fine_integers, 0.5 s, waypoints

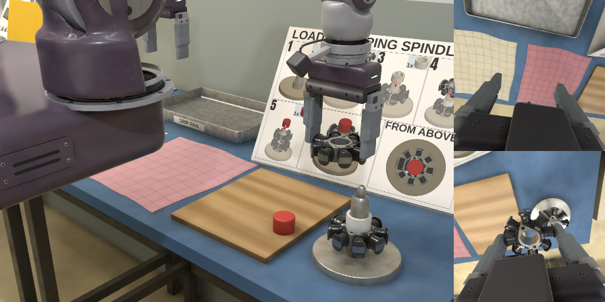R 417 -250 165, 0 0 -100, -2 -100 0, 86. L 517 257 221, 0 0 -100, 0 -100 0, 94. Base. Camera -246 -645 466, 67 64 -38, 68 -73 -2
41664,-24971,16504,31414,-255,-32,8604,51701,25694,22084,31402,-1,-38,9400,0,0,0

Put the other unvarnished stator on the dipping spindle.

37956,-31258,16462,31432,-259,-76,7606,51721,25645,22081,31412,0,-14,9400,5,9,-1
